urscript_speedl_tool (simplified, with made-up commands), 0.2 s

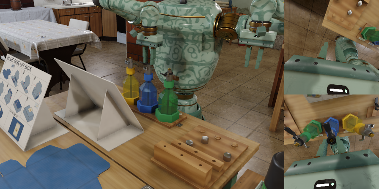R 33 336 1098, 0 100 -1, -77 0 64, 29. L 402 281 886, -1 100 -1, -84 0 54, 25. Base. Camera 590, 0 42 91, 100 -1 0

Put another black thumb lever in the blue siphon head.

right: speedl(in_tool([0.000, 0.000, -0.012, 0.00, 0.00, 0.00]), a=5)
right: rq_move(255)
left: speedl(in_tool([0.000, 0.000, 0.000, 0.00, 0.00, 0.00]), a=5)
left: rq_move(198)
set_base([0.000, 0.000, 0.00])
